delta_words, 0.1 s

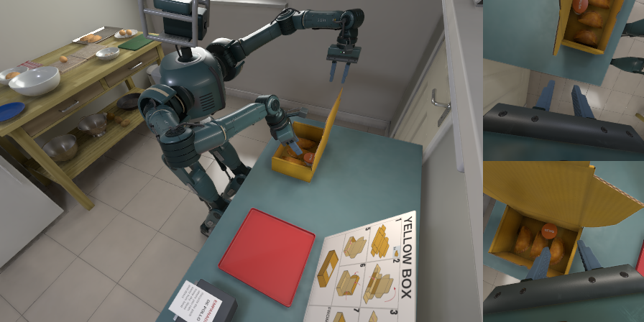R 154 602 628, 51 86 2, 4 0 -100, 52. L 349 506 898, -6 99 -13, -90 1 44, 34. Base. Camera 755, -5 73 68, 100 7 0

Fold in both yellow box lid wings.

R left 22 up 21 near 37 ccw 18 close 3 L near 6 B500500500
